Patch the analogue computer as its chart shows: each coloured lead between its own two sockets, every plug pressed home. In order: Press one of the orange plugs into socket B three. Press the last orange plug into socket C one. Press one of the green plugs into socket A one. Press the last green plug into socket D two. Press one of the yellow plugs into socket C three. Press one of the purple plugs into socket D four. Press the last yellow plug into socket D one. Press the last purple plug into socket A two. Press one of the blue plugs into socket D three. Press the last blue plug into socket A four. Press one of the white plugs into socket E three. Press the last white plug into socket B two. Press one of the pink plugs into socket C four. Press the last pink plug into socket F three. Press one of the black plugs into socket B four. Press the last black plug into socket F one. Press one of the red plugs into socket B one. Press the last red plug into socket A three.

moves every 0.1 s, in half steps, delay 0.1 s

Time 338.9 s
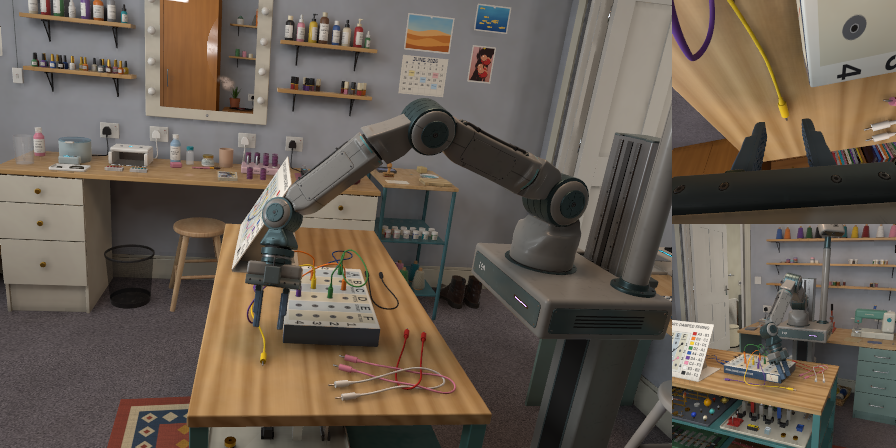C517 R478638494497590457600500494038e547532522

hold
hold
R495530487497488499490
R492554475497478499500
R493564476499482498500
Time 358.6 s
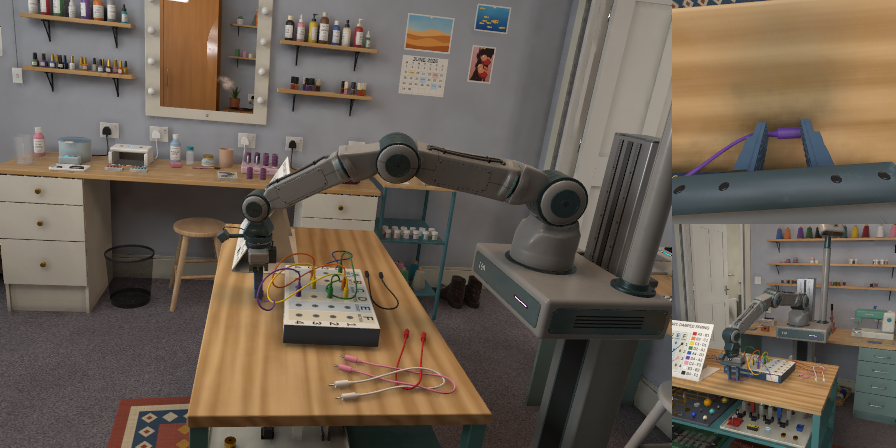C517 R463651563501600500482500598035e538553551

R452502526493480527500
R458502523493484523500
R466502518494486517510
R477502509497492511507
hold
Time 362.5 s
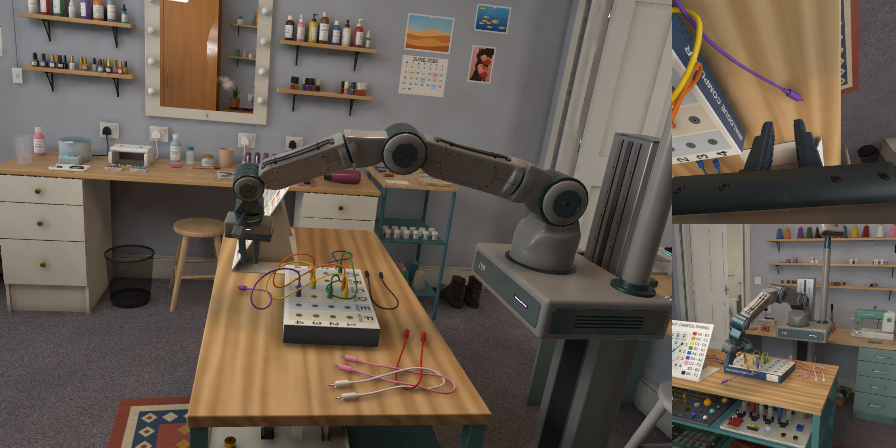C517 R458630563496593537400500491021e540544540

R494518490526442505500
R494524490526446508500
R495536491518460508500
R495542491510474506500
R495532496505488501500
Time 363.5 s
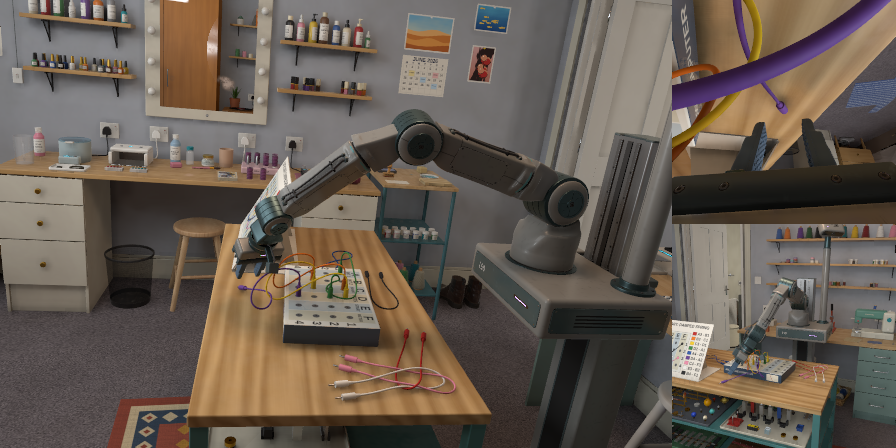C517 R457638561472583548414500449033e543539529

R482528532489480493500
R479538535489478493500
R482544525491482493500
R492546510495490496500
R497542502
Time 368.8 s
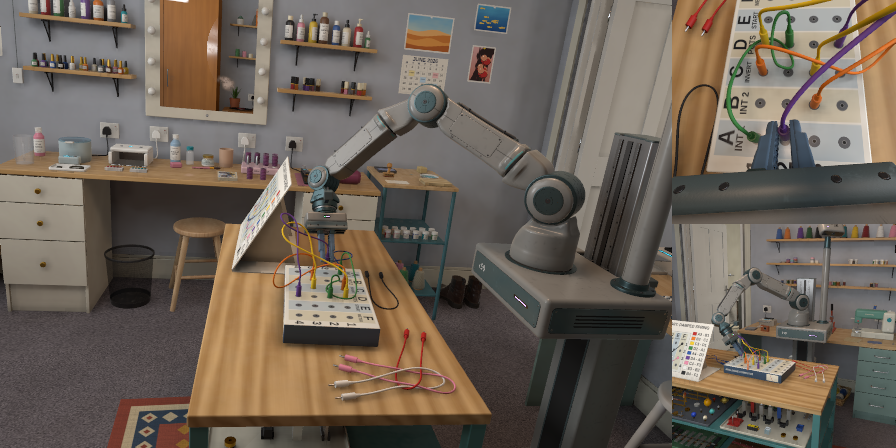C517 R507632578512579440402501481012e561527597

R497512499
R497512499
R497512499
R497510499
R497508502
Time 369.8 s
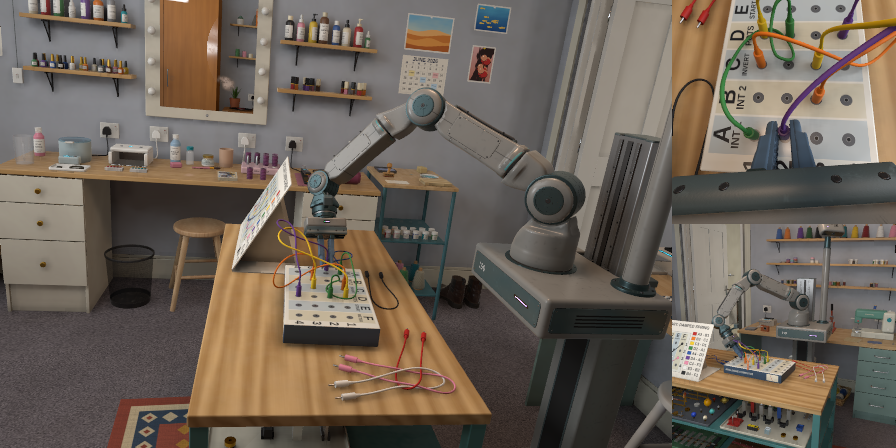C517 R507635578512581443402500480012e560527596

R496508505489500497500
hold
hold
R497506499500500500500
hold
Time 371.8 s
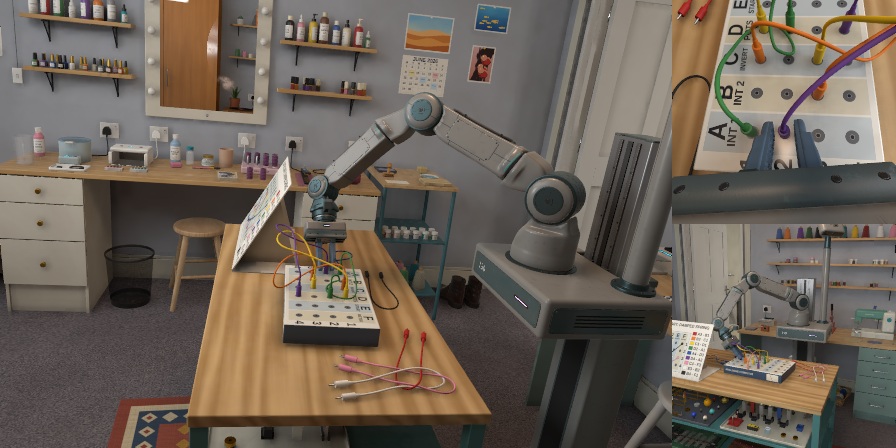C517 R507638579512578438402500480021e559532599

hold
R496498505
R492478518
R491454533
R490434546503502501500
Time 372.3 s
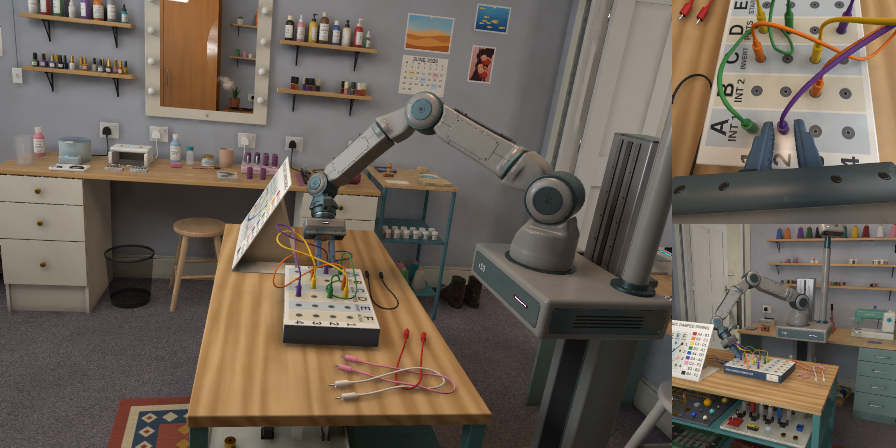C517 R506633582512578438402499480021e561530600

R488424551504506500479
R486420548510522501500e539428491
R488424542517538502500
R494436534523550500500
R498452529524556497500
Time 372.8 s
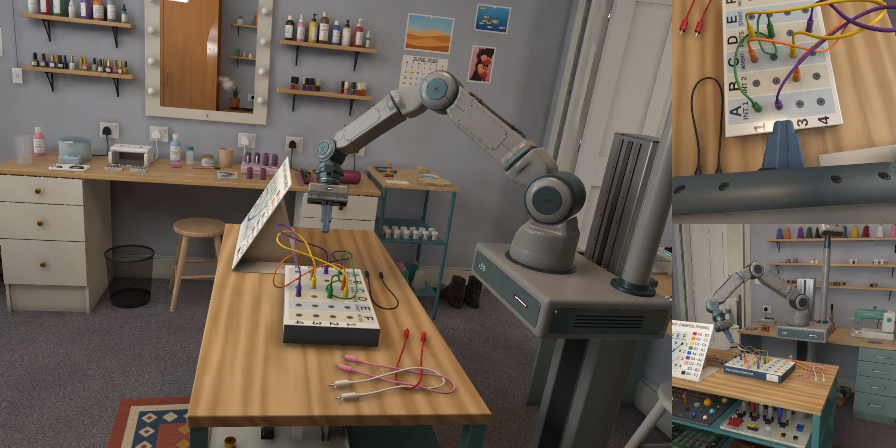C517 R504612594496585448400499506000e570512596

R503468521525558495500
R509480520525558492500
R515488517524558490500
R517494518524558486500
R521498516522558482500
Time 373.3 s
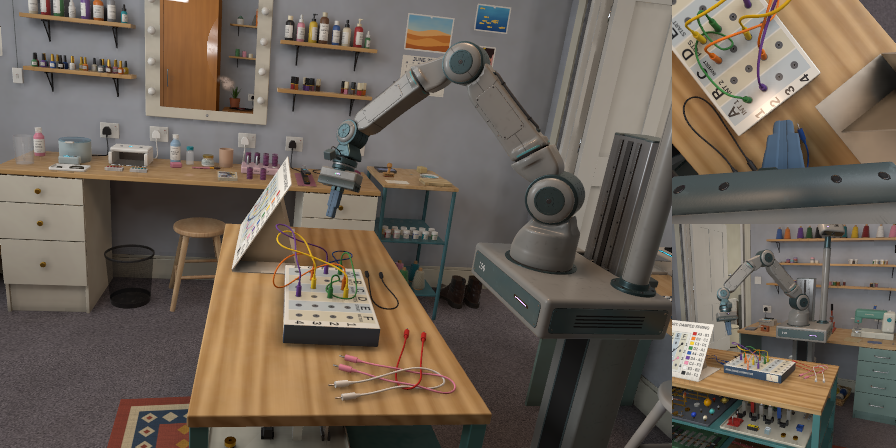C517 R508606600482595475418500557000e577497581

R523500512519558482500
R526502513518558480500
R529504513516558476500
R528506512514560476500
R527506510511560475500
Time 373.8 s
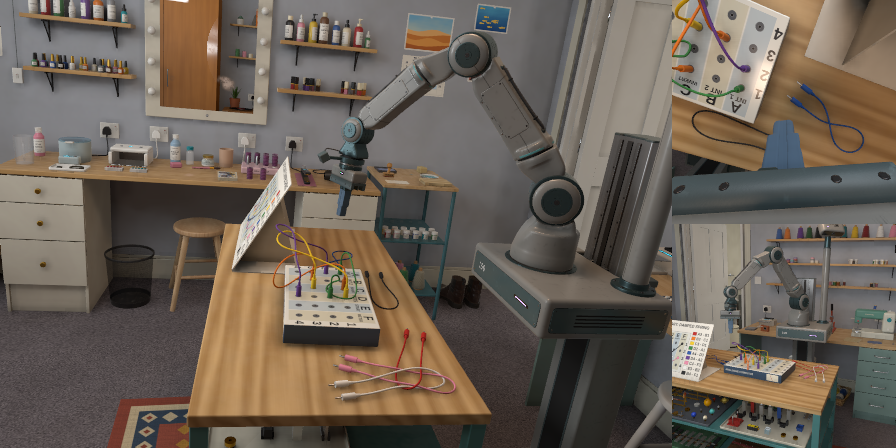C517 R516606603494600498460500591000e574493566

R523504512507558473500e478510462
R517502513504558472500
R513504513503558473500
R509502516498558473500
R505502516495558473500
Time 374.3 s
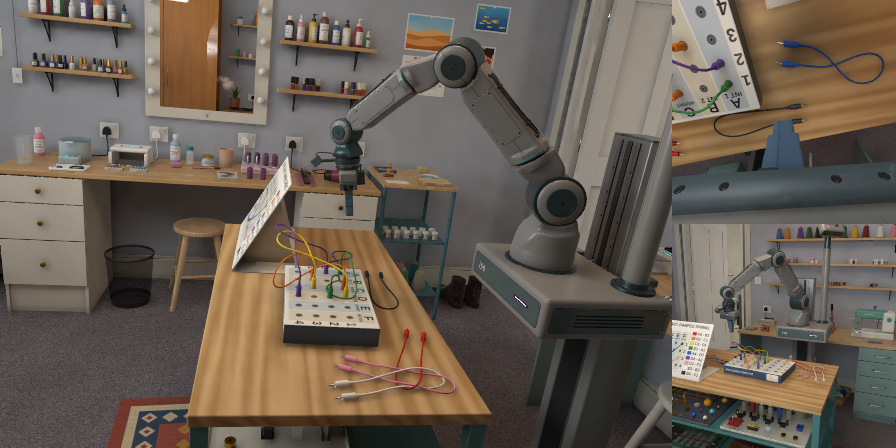C517 R521606607519598498513500599000e565501561

R498502517494558474500
R492502518489558474500
R489500520486560476500
R481502523484558477500
R475502521483558480500
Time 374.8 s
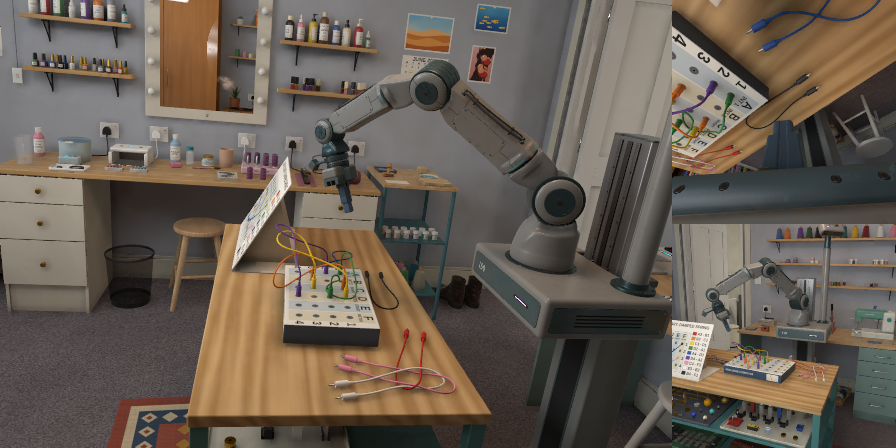C517 R519605612534590473563500578000e555516572

R474502522480558482500
R472502523477558485500
R470510524476558486500
R468520524475558489538
R468536524473560493500
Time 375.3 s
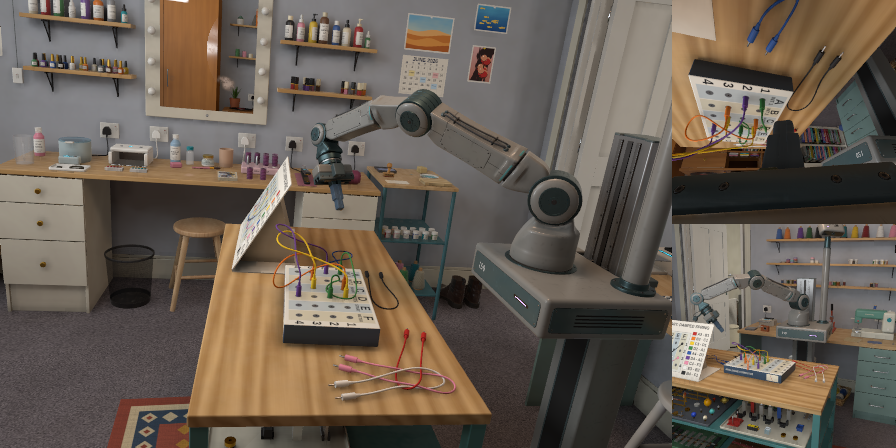C517 R512607618522577440594499534000e554534591

R470552524473558497500
R472570523476552498500
R474584520479546501500
R481592516485538502500
R488590514488530503500e511546526
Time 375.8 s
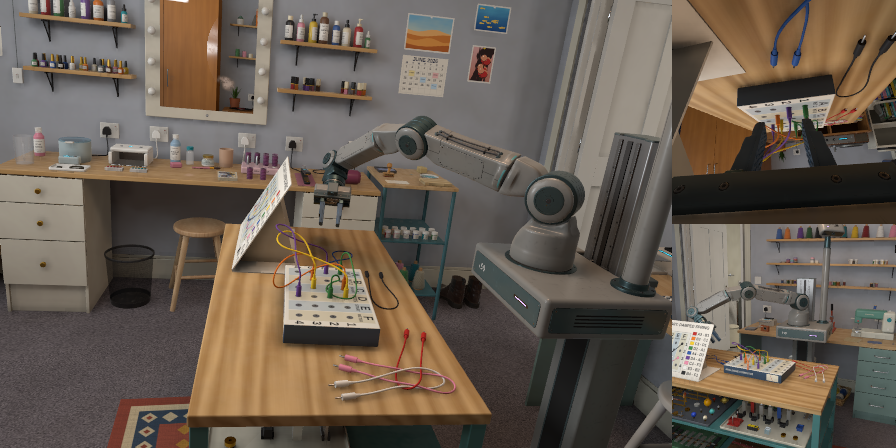C517 R506625623492562422599500489038e558551606

R490580511490522503500
R492566507494516501500
R496540505
hold
hold
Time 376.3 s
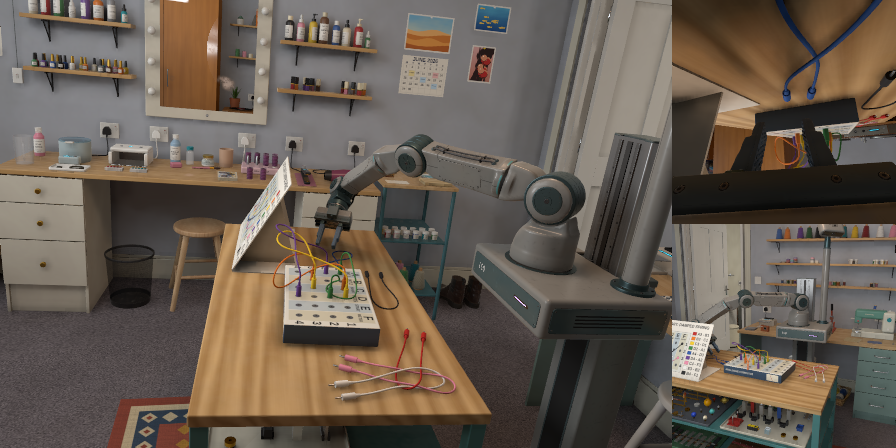C517 R505638625482557420597500478038e559561609

hold
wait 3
R498502501
hold
hold
R497504502
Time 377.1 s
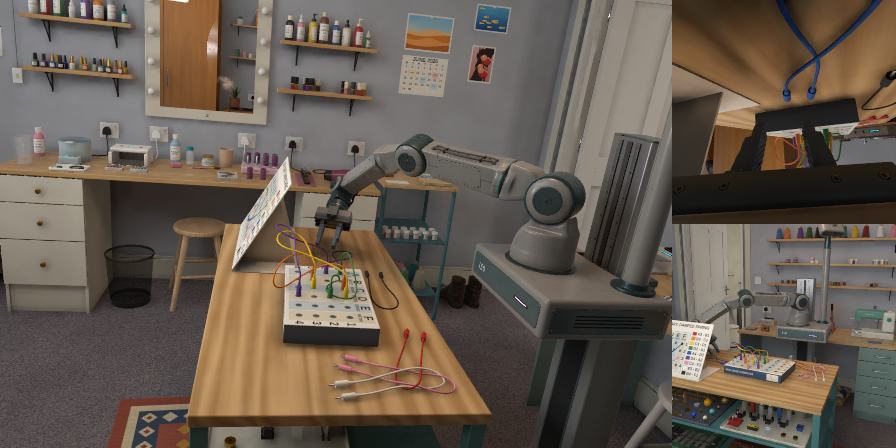C517 R505637625482558420597500478038e559560609

hold
R496512489500500500490
R494526466
R491536449500498500500
R490542443500496500500
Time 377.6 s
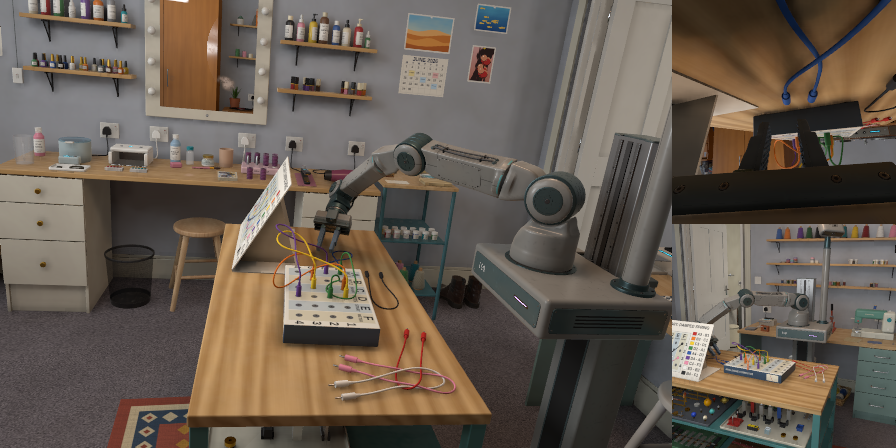C517 R505642619482558420598500478028e557559606

R490544452500496500500
R494542471
R496536486
R498528497
R496518500
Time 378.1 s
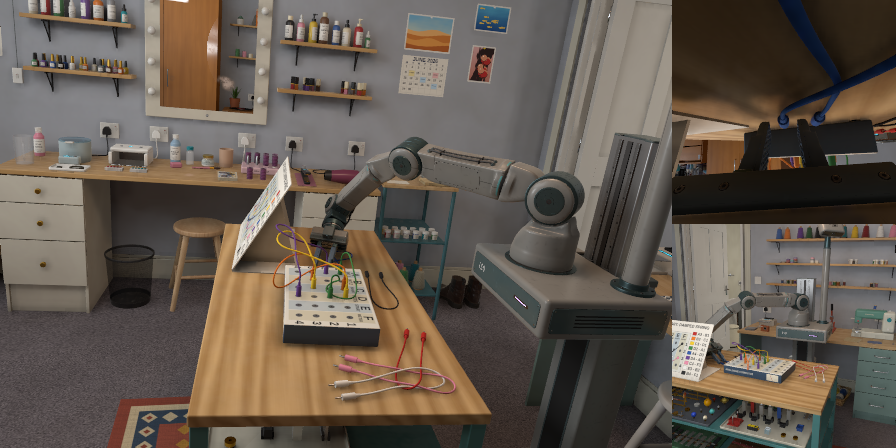C517 R504650611483557420598500480028e555562604

R497510502
hold
hold
R498508501500500500472
hold
hold
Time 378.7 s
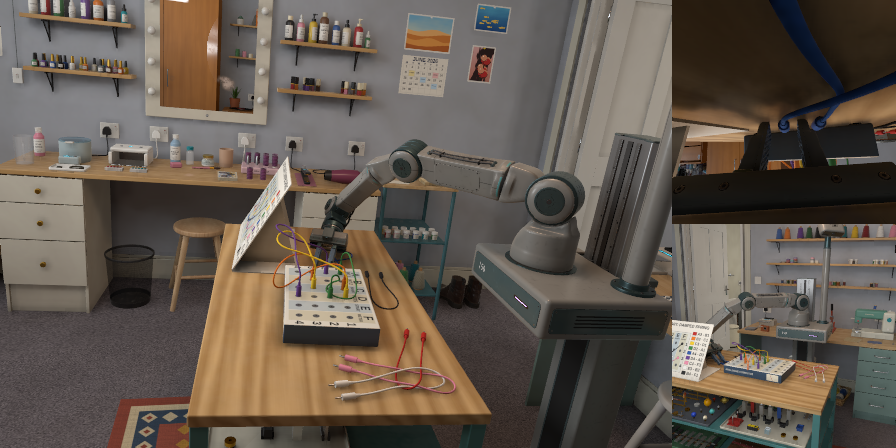C517 R504651611484557419598500480012e555564604

hold
R494508501
hold
hold
R495480499503500501500
R495448499
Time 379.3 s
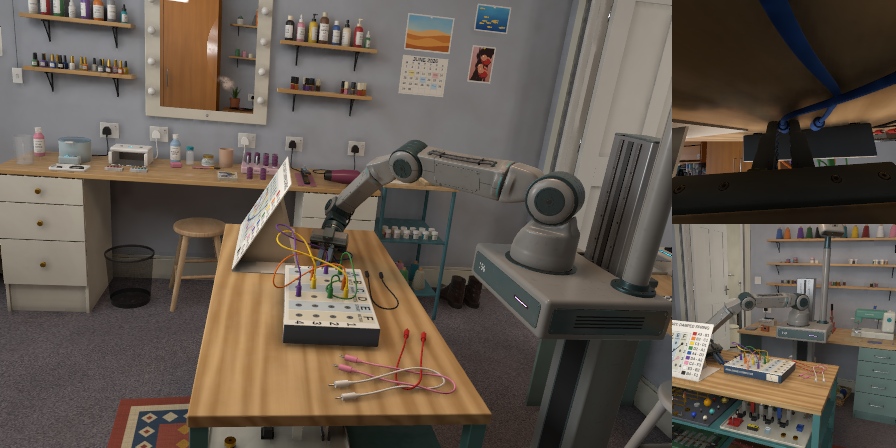C517 R504651611484557419598500480011e555562604

R498412497503498498500e498406478
R500394496503498498500e503396473
R498382492e509392472
R499382491502498499500
R498380489506498499500
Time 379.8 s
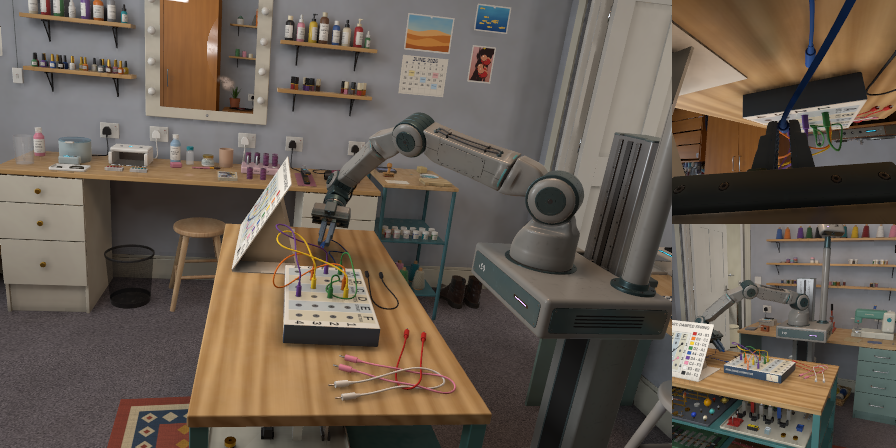C517 R504624610484559421598500481011e555538597

R499384482510496497500
R499392466519492496500
R497404448529490494500
R497428428543486494500
R499454412554482494500
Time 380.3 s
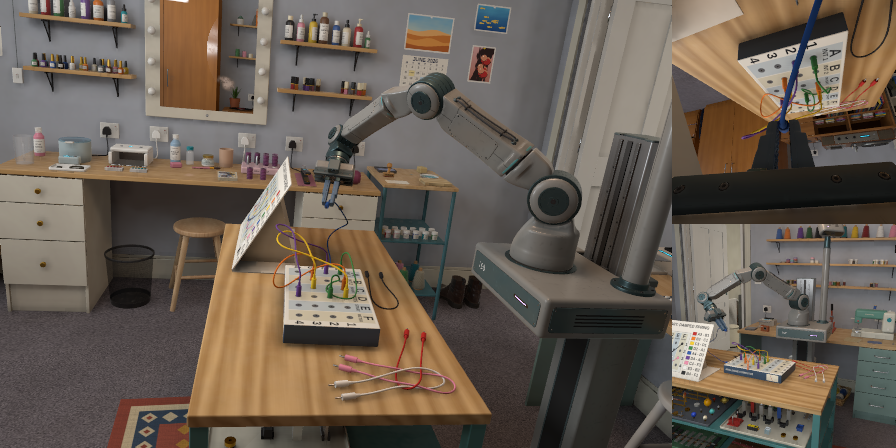C517 R504595601490573433599501486011e560511577

R497482404560480495500
R496498403562478498500e541430357
R494506404563478500500
R493508405564480502500
R491506406563480505500
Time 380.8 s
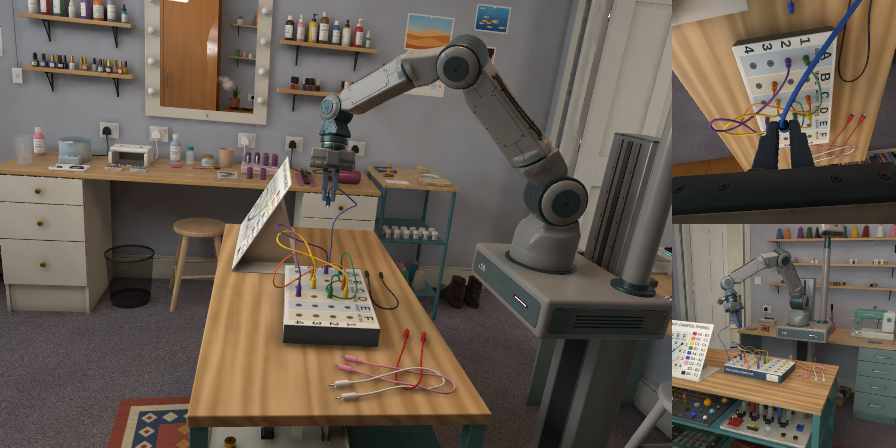C517 R504591578500597475600501504011e567497547

R489506407561480506500
R488504405561480508500
R488508405560480511500
R488528412555482514500
R487552426548486514500
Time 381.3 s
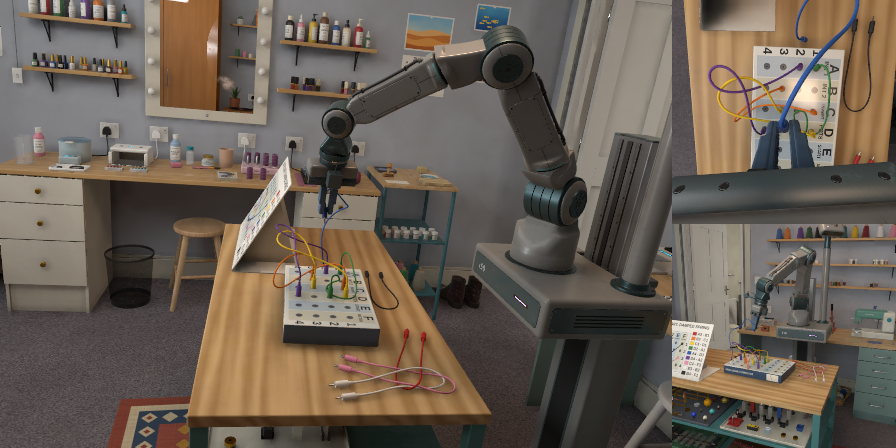C517 R502592550491593535597500525011e581499506

R488572452533490509500
R494586474519494505500
R497594490509496504500
R496592498
R496580498
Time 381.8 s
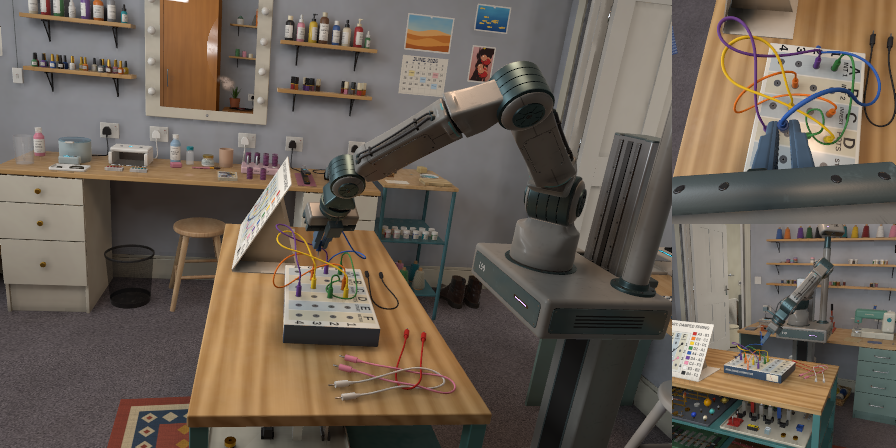C517 R500612541482582554595500532011e578516488

R496564500502500499500
R497538499
hold
hold
hold
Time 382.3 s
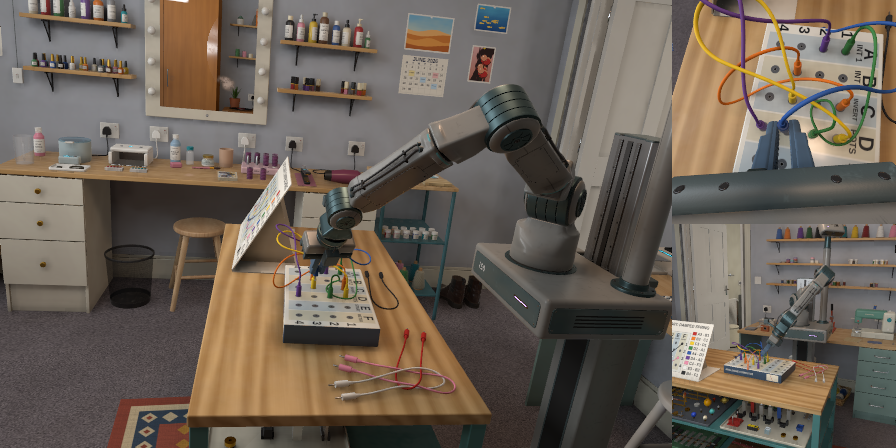C517 R500623541482582555595500532011e575522487

hold
R497506499
R498518501501498502500
R498532504
R498538504501500502500
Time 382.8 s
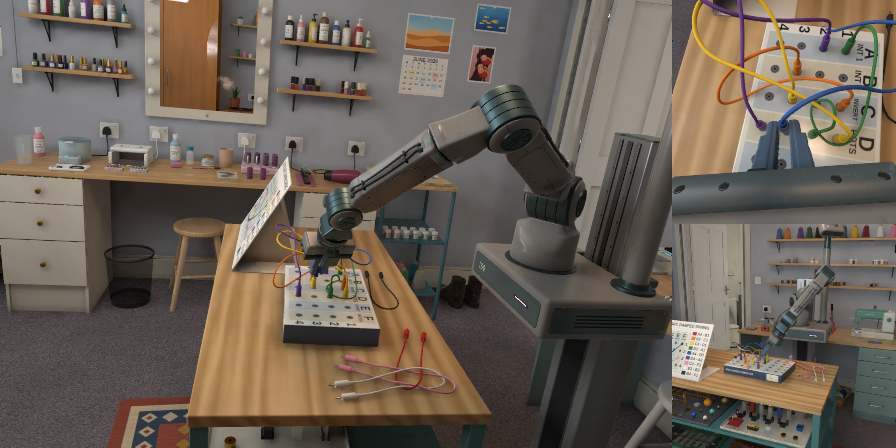C517 R500625541481581555595500533011e574524486

R498536501
R497528499
R498522501
R498516501
R497514499
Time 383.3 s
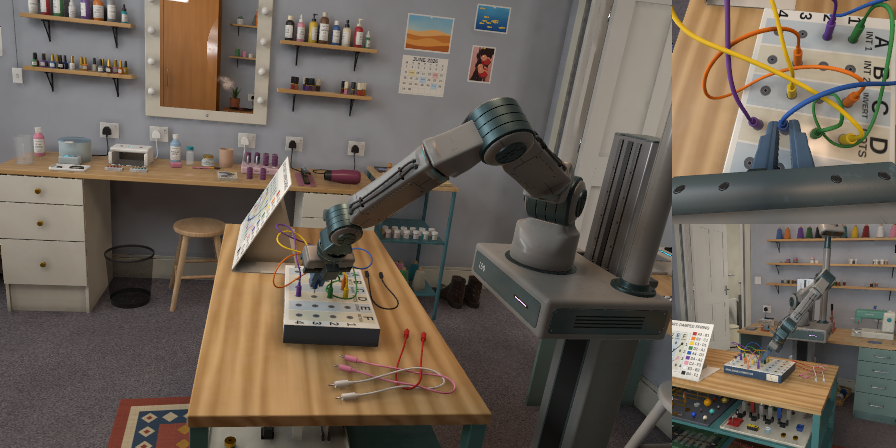C517 R500632542481581555595501532011e573528485

R497512499
R496512500
R497514499
R497516499
hold
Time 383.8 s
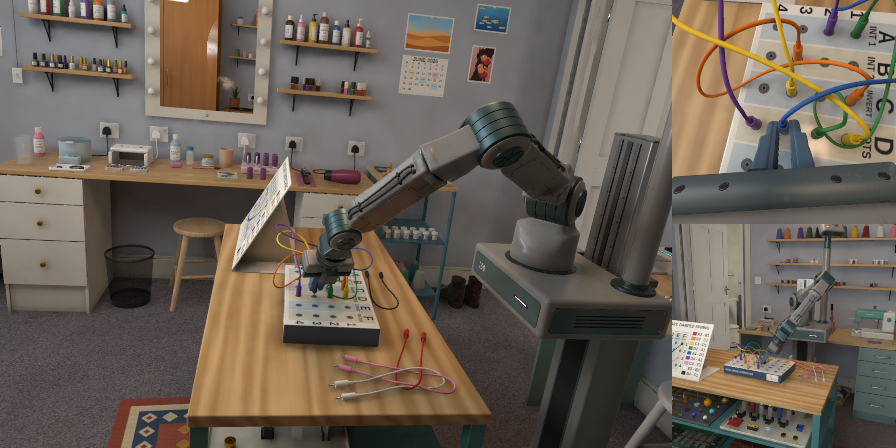C517 R500634542481581555595501532011e572530484

hold
R497506499
hold
hold
R497514499
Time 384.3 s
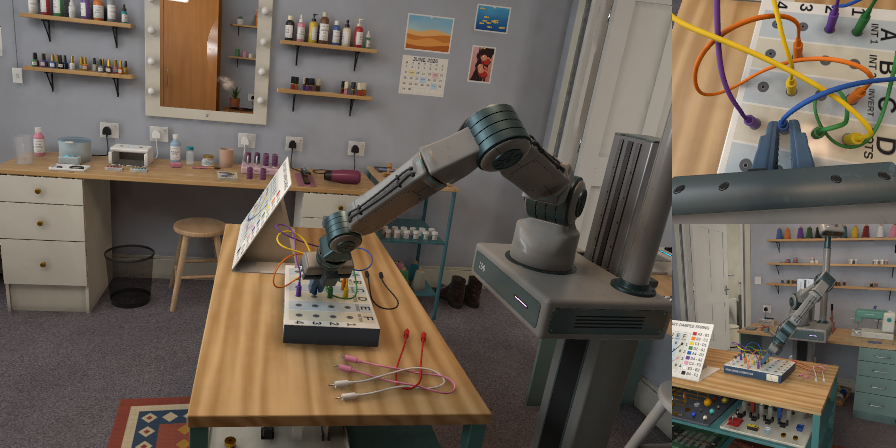C517 R500635542481581555595501532011e572530484

R497522499
R497528499
R497532499497498499500
R497526499
hold
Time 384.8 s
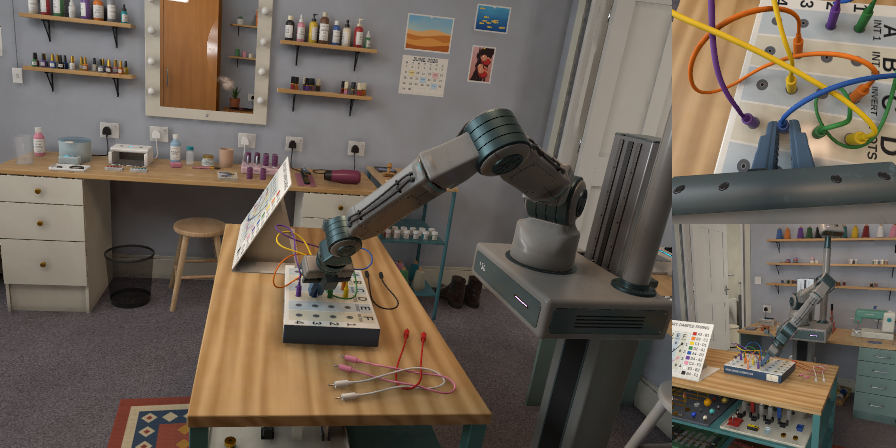C517 R500637542480580556595501533011e571532484

R497516499
R497510499
hold
hold
R497510499499500498510
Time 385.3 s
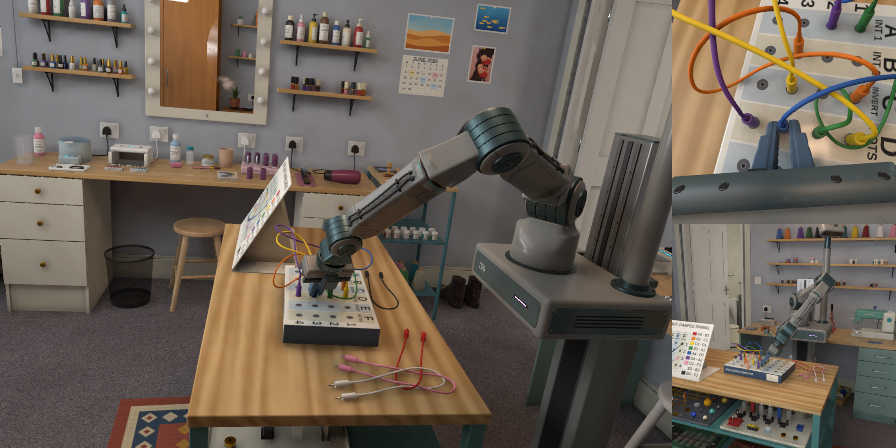C517 R500637542480581555594501533011e571532484

hold
hold
hold
R500488493
R504464479
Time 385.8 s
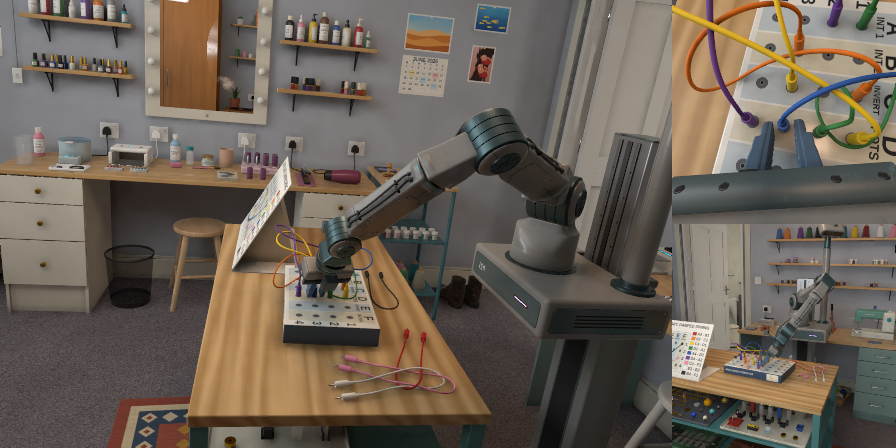C517 R501638542480581555594501533021e571531484

R510440466
R513426460
R514416464500498500479
R510406473499496498500
R504396491499490498500
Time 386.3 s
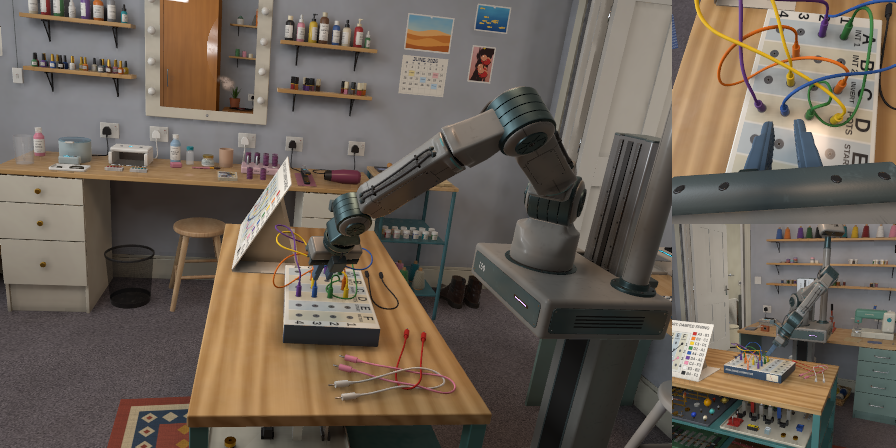C517 R504618533479581554594501534000e584517483

R497390506496482498500
R494402522494470497500
R491428536491454493500
R489456541490442492500
R490476543489438490500
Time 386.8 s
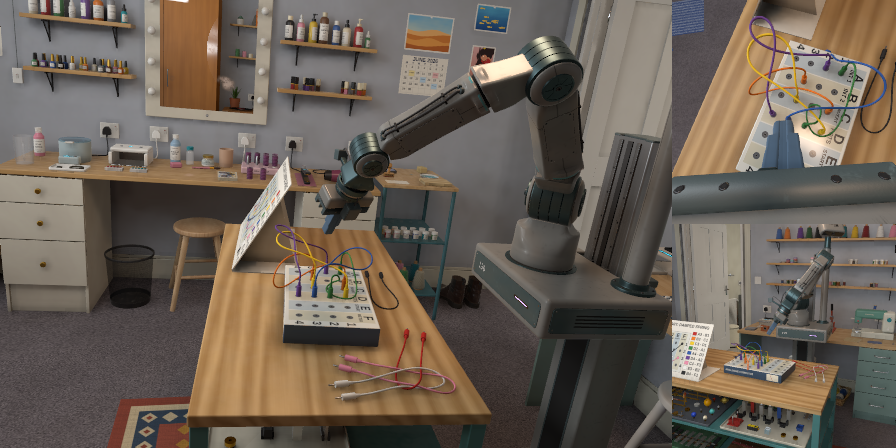C517 R503593537468585542580500560000e592493503

R492490542491438489500
R492496542493440488500
R493500539493440488500e507464607
R495502538496440489500e507474595
R497502539497440488500e507482591
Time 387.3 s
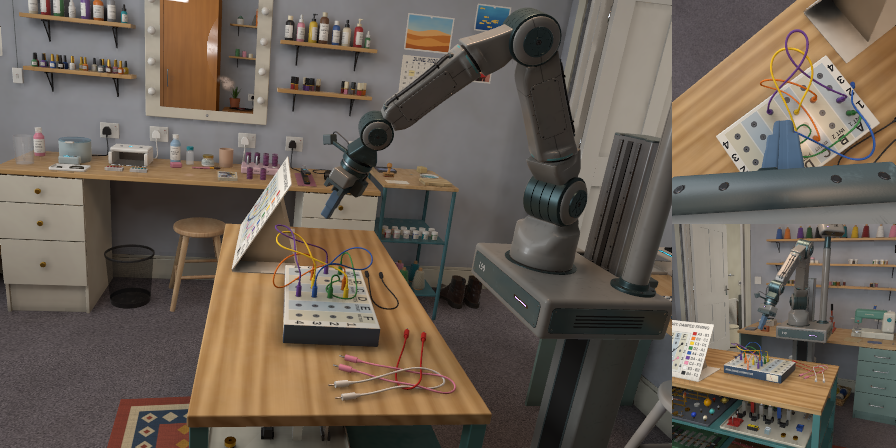C517 R502591548462591514536500593000e591483533

R497502541499438487500
R498502543499438487500
R499504545501438486500
R499504545503438485500
R499504545504438486500
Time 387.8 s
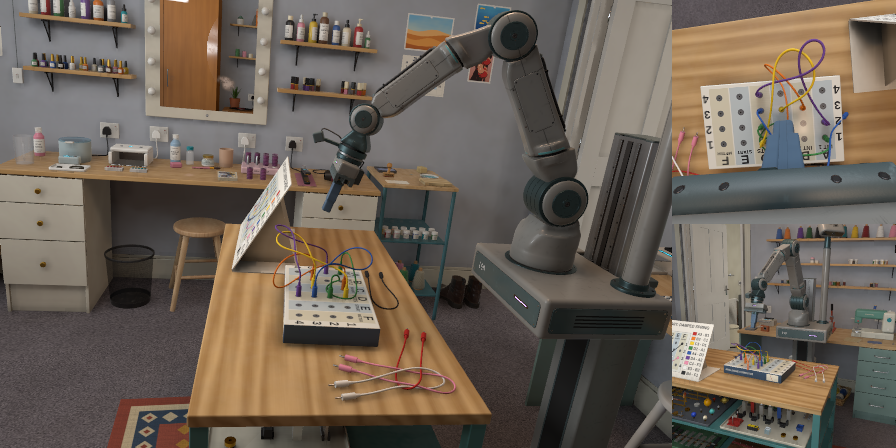C517 R503591560472596495480500598000e586484551

R501504546506438487500
R502504547509438488500
R500504547509438488500
R499504549510440489500
R498504552511440491500
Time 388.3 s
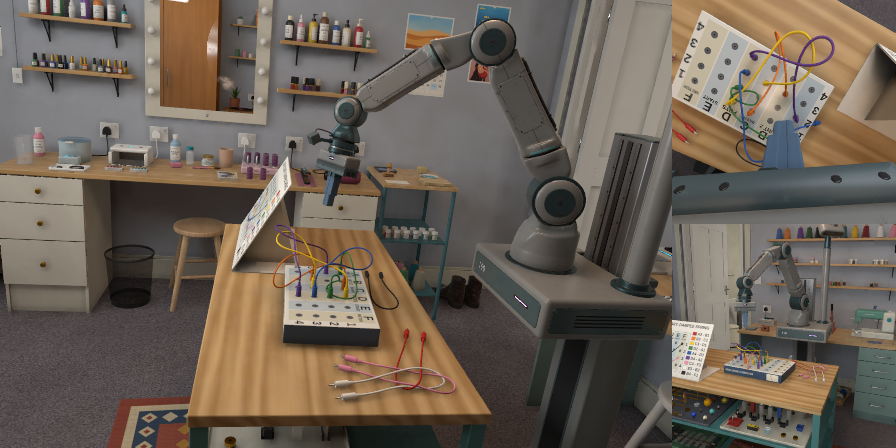C517 R503591572489599489429500571000e580488561

R500506551511440491500
R497514550514440492500
R495526551515438494500
R496542549514442496538
R497560546513448499500
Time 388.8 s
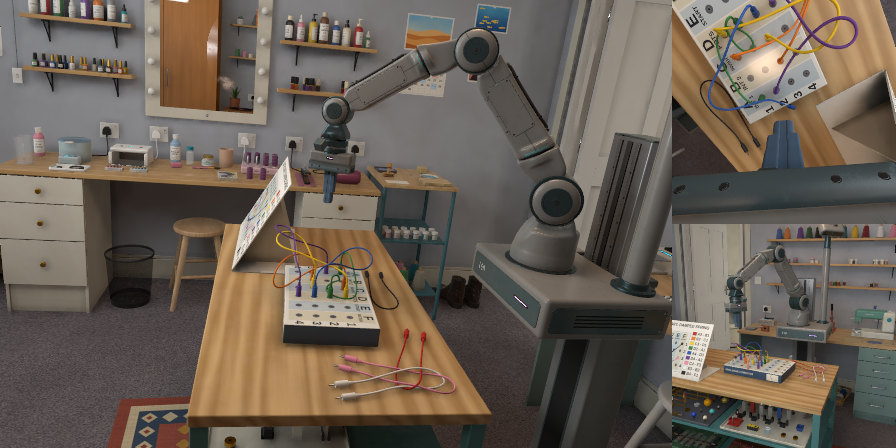C517 R503594586500600497402500521003e575493568

R496576540512456500500
R494586529507468500500
R495590519504480500500
R495590512503488501500
R497586506503492501500
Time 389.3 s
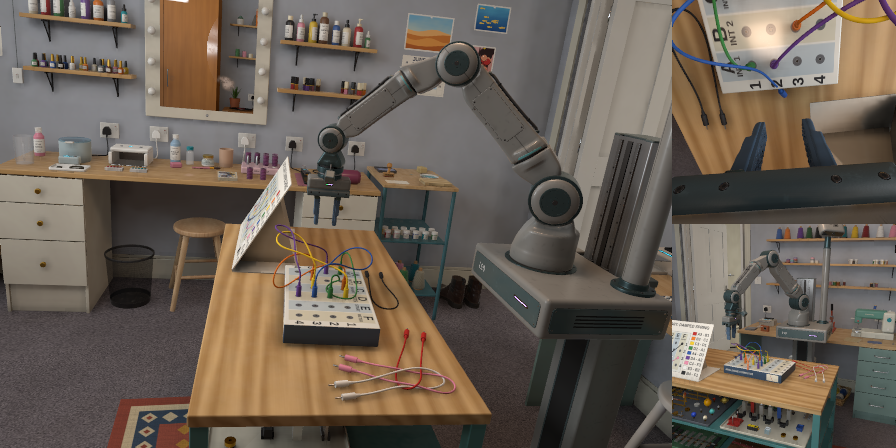C517 R503615595500600504401500490038e566503573

R498574504
R497552502501498502500
R497526502
hold
hold
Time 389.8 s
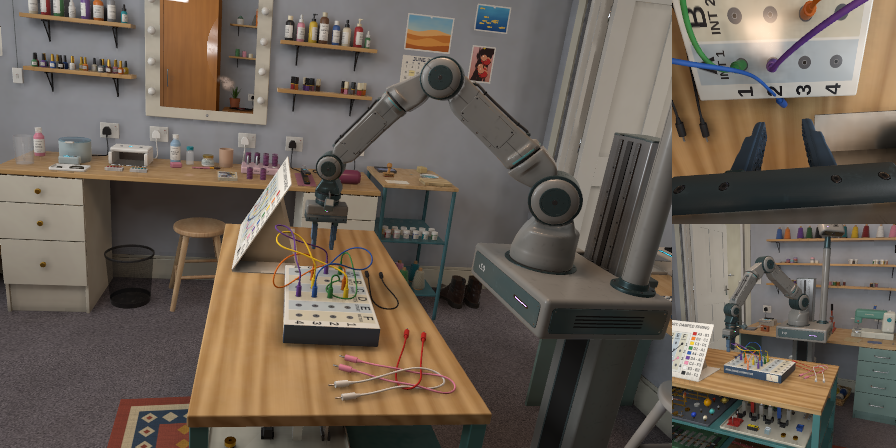C517 R503629595499600505401499486038e562509575

hold
hold
R497530506496500498486
R495556512492502498500
R497566511492502498500
R500560504495500499500e488526519
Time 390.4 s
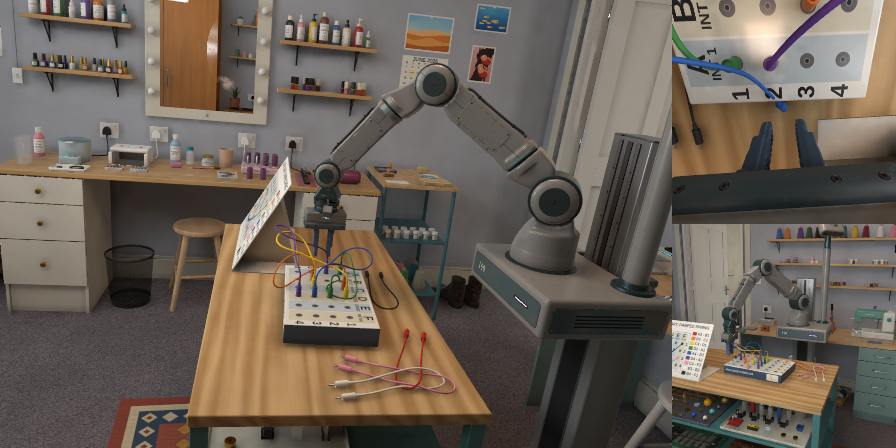C517 R503638597500600501401500487024e559515580

R503552494497500499500e491518508
R503546489497500499500e495512503
R503534489e498504501
R502522492e503496501
R501512495e505492501
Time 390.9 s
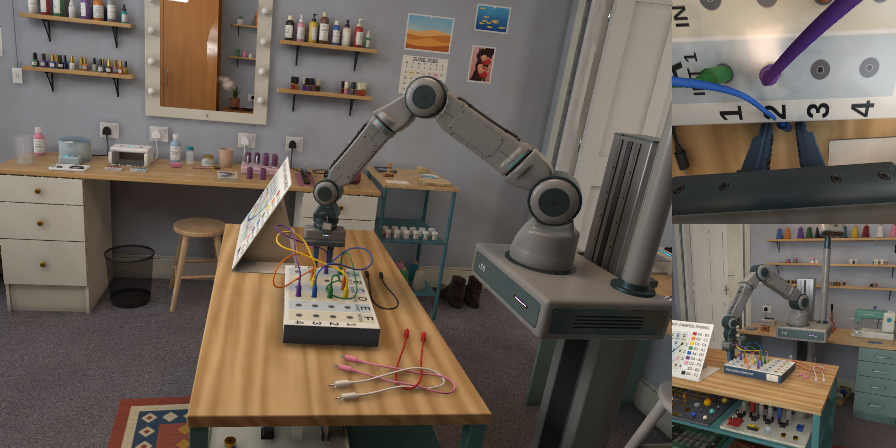C517 R504647595501600499401500487024e555521580

Re508488502
hold
R497504499500500500476
hold
hold
hold
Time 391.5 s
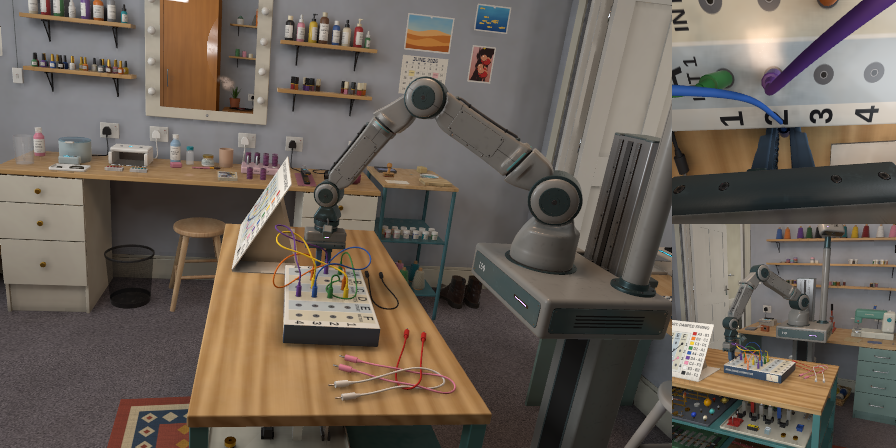C517 R505648595501600499401500487011e555521580

hold
hold
R495476503500502500500
R494446506497506499500
R494424506493508500500
